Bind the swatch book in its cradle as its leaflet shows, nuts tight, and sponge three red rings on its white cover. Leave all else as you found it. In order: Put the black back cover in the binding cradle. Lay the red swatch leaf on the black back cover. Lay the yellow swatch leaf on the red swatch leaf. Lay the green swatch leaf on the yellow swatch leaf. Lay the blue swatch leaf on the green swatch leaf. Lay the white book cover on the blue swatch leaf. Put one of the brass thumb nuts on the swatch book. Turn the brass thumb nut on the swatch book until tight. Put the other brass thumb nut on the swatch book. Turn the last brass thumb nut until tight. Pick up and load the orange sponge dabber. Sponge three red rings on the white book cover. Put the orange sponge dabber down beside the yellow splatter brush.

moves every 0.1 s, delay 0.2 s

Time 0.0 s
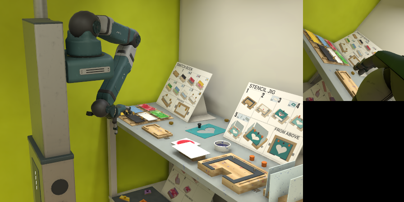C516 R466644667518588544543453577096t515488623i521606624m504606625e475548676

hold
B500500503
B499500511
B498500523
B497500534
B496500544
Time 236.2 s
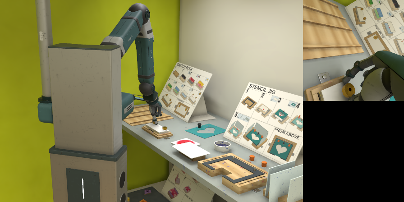C516 R505660719500600500549500587001t501534624i529556624m506545570e486521675

Rt510507499i495493497
Rt511507498i495493496
Rt512508498i495492496
Rt512508497i494492496
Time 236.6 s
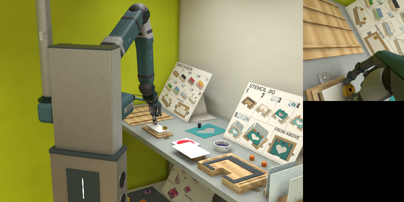C516 R505660719500600500549500587003t503532624i526558625m506545570e485521675

Rt512509497i494492496
Rt512510497i495491496
Ri496490496
Rt511511497i498490497
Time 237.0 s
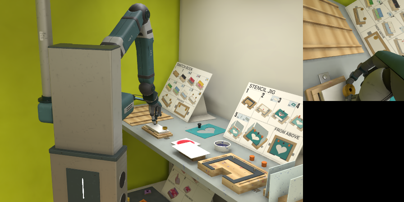C516 R505660719500600500549500587007t507530624i519560625m506545570e485521676

Rt508507498i499494498
Rt507499500i499501500
Rt507495500i499506500
hold
Rt502497500
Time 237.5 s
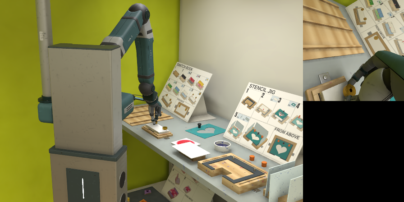C516 R505660719500600500549500587011t511527624i516562625m506545570e485521676

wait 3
Rt500501500i499501500m500500502
Rt500502500m500499504
hold
Rt500504500i500496500
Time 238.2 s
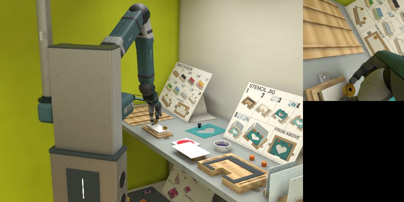C516 R505660719500600500549500587017t515524624i515567625m506544571e486521675

Ri500496500m500500501
Rt500503500i500496500
Rt500498500i500496500
Ri500496500
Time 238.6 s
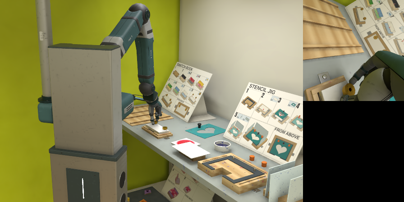C516 R505660719500600500549500587012t515527624i515565625m506543574e486521675

Rt500503499i500498499
Rt501508499i501494498m500500498
Rt501510498i501493497m500500497
hold
R500500500i501492498m500500497
Rm500500497
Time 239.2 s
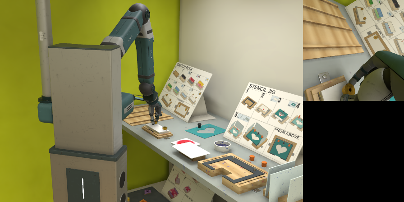C516 R505660719500600500549500587010t515528624i515563625m507544571e486521675

Rt500508498m500500497
Ri501491497m500500497
Rt500509498m500500497
Rm500500497
hold
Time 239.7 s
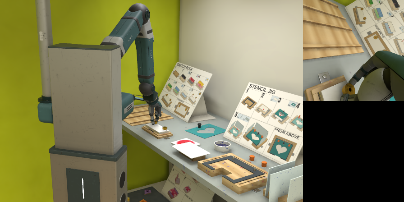C516 R505660719500600500549500587010t515528624i515562625m507544567e486521675

Rm500500497
hold
hold
Ri501492498m500501499
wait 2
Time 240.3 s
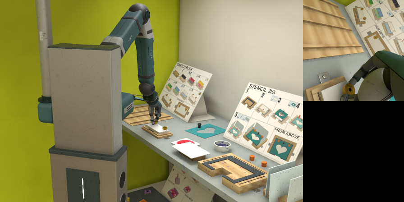C516 R505660719500600500549500587011t515528624i515563625m507545563e486521675

hold
Rt501505499i501495499m500500501
Rt500496500i500504500m500500502
Rt498495500i501505500m500499503
Rt493497500i507503500m500499503
Rt487502500i512498500m500500503
Rt485506500i514494500
Rt490508500i510492500m500500502
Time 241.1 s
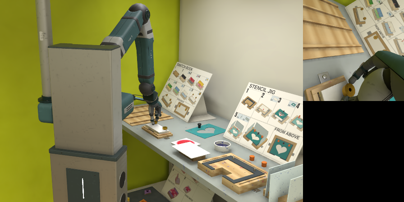C516 R505660719500600500549500587016t509524624i522566625m507544566e486521675

Rt498509500i502492499
Rt506511499i495489497
Rt510512498i493488496m500500501
Rt510507500i495492498
